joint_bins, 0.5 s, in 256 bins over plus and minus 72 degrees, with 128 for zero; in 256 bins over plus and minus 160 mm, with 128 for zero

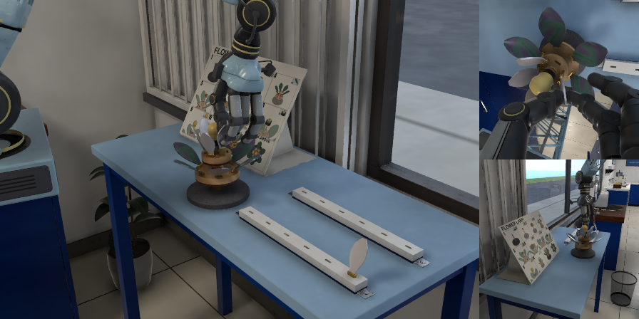R joints -11 23 -25 116 21 60 51, 554 -38 197, -23 20 -95, 20 -95 -25, 0, tips 0 -3 173, 30 51 178, 0 18 176, -30 51 178. Torso joints 505. Base. Camera 133 -1178 640, 34 85 -40, 92 -38 -3

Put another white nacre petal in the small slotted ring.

131 130 129 128 131 128 123 0 128 128 128 128 128 128 128 128 128 128 128 128 128 128 128 128
